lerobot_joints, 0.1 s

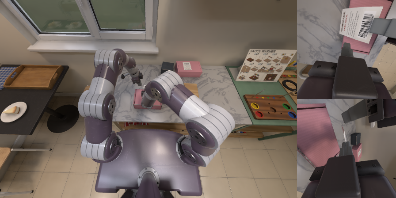R joints -41 17 60 88 50 -46 -104, 490 18 199, 83 0 -55, 55 0 83, 0. L joints -7 42 20 76 19 38 -98, 545 89 182, 5 -21 -98, -100 -2 -5, 0. Torso joints 781. Base. Camera 19 6 861, 50 1 -87, 3 -100 0
{"right_j1.pos": -41.0, "right_j2.pos": 17.4, "right_j3.pos": 59.7, "right_j4.pos": 88.0, "right_j5.pos": 49.7, "right_j6.pos": -46.4, "right_j7.pos": -103.5, "right_grip.pos": 0, "left_j1.pos": -6.7, "left_j2.pos": 42.4, "left_j3.pos": 20.2, "left_j4.pos": 76.1, "left_j5.pos": 19.1, "left_j6.pos": 38.1, "left_j7.pos": -97.5, "left_grip.pos": 0, "t1.pos": 781.4, "forward.pos": 0.0, "left.pos": 0.0, "turn_left.pos": 0.0}

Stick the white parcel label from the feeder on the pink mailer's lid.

{"right_j1.pos": -40.4, "right_j2.pos": 18.9, "right_j3.pos": 59.1, "right_j4.pos": 86.6, "right_j5.pos": 49.7, "right_j6.pos": -45.5, "right_j7.pos": -104.3, "right_grip.pos": 0, "left_j1.pos": -6.4, "left_j2.pos": 44.3, "left_j3.pos": 19.5, "left_j4.pos": 74.2, "left_j5.pos": 18.9, "left_j6.pos": 39.2, "left_j7.pos": -97.4, "left_grip.pos": 0, "t1.pos": 781.5, "forward.pos": -23.1, "left.pos": -8.3, "turn_left.pos": -1.0}
